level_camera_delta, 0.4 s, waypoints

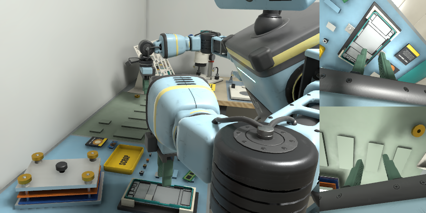R -58 382 1260, 0 100 -1, -19 1 98, 44. L 24 371 529, 1 100 0, 27 0 -96, 27. Base. Camera 1221, 1 35 94, 100 -3 0

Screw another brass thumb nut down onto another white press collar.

R468517574500429501500 B500500500
